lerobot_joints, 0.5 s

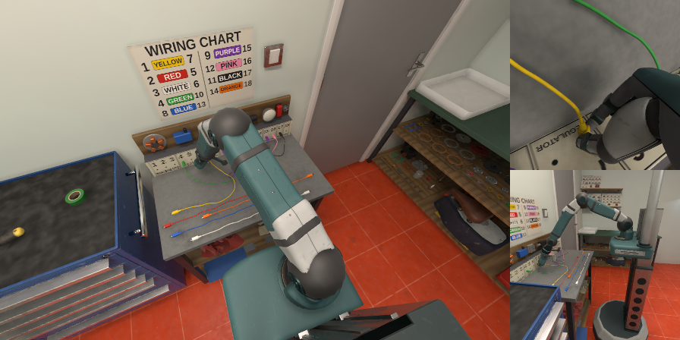R joints -17 58 88 -2 -106, 709 163 52, 75 -37 -55, -6 78 -62, 0, tips 16 37 124, 17 57 125, 7 45 63. Torso joints 705. Base. Camera 9 150 828, 57 -19 -80, -32 -95 0
{"j1.pos": -17.3, "j2.pos": 57.7, "j3.pos": 88.4, "j4.pos": -2.1, "j5.pos": -106.4, "grip.pos": 0, "thumb_x.pos": 16.0, "thumb_y.pos": 37.0, "thumb_z.pos": 123.9, "index_x.pos": 17.1, "index_y.pos": 57.1, "index_z.pos": 125.4, "middle_x.pos": 6.8, "middle_y.pos": 45.2, "middle_z.pos": 62.6, "t1.pos": 704.6, "forward.pos": 0.0, "left.pos": 0.0, "turn_left.pos": 0.0}

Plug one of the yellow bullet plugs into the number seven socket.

{"j1.pos": -17.0, "j2.pos": 58.6, "j3.pos": 85.3, "j4.pos": 0.0, "j5.pos": -106.7, "grip.pos": 0, "thumb_x.pos": 18.8, "thumb_y.pos": 66.6, "thumb_z.pos": 109.9, "index_x.pos": 21.5, "index_y.pos": 27.7, "index_z.pos": 109.6, "middle_x.pos": 6.8, "middle_y.pos": 44.5, "middle_z.pos": 63.2, "t1.pos": 704.7, "forward.pos": 0.0, "left.pos": 0.0, "turn_left.pos": 0.0}
